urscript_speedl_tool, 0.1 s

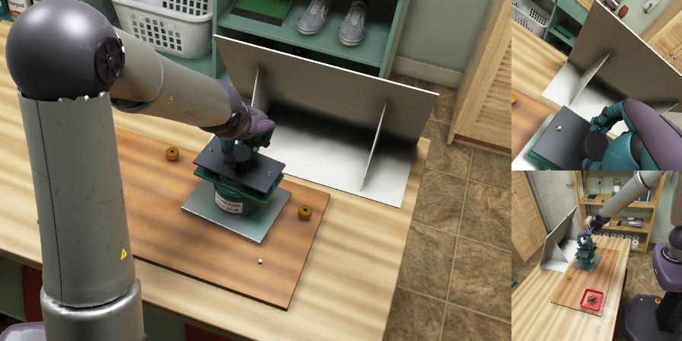R 18 807 784, 0 100 0, 47 0 88, 35, tips 14 21 124, 24 70 125, 7 73 125, -10 43 56, -22 42 51. Base. Camera 1836, 4 73 68, 100 -6 0

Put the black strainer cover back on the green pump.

speedl(in_tool([0.004, -0.003, 0.031, 0.00, 0.00, 0.00]), a=5)
rq_move(200)
set_thumb([0.000, 0.000, 0.000])
set_index([0.000, 0.000, 0.000])
set_middle([0.000, 0.000, 0.000])
set_ring([0.000, 0.000, 0.000])
set_little([0.000, 0.000, 0.000])
set_base([0.000, 0.000, 0.00])
